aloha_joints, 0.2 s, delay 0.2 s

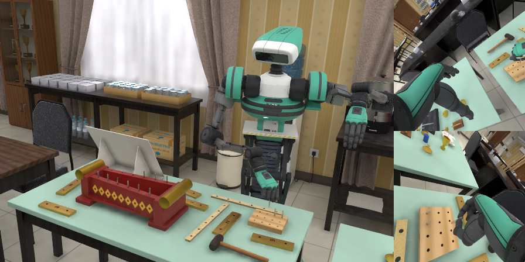R joints 25 18 -45 97 24 -59 7, 470 21 113, 5 5 -100, 76 64 7, 0, tips 18 36 106, 19 53 107, 6 45 65, -10 42 57, -22 41 52. L joints 43 82 -22 123 80 -74 24, 437 300 413, -1 0 -100, -97 24 1, 96, tips 15 12 123, 21 -106 124, 4 -106 125, -13 -107 122, -28 -104 102. Torso joints 324. Base. Camera 1902 -36 867, -94 -18 -30, -20 98 4
[0.746, 1.437, -0.389, 2.154, 1.402, -1.299, 0.414, 1.00, 0.015, 0.012, 0.123, 0.021, -0.106, 0.124, 0.004, -0.106, 0.125, -0.013, -0.107, 0.122, -0.028, -0.104, 0.102, 0.437, 0.315, -0.788, 1.692, 0.420, -1.028, 0.117, 0.00, 0.018, 0.036, 0.106, 0.019, 0.053, 0.107, 0.006, 0.045, 0.065, -0.010, 0.042, 0.057, -0.022, 0.041, 0.052, 0.324, 0.000, 0.000, 0.000]

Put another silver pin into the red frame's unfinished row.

[0.747, 1.437, -0.389, 2.154, 1.401, -1.299, 0.414, 1.00, 0.015, 0.012, 0.123, 0.021, -0.106, 0.124, 0.004, -0.106, 0.125, -0.013, -0.107, 0.122, -0.028, -0.104, 0.102, 0.359, 0.563, -0.637, 1.906, 0.594, -1.077, 0.090, 0.00, 0.018, 0.038, 0.105, 0.020, 0.050, 0.106, 0.006, 0.044, 0.065, -0.010, 0.042, 0.057, -0.021, 0.041, 0.053, 0.324, 0.000, 0.000, 0.000]
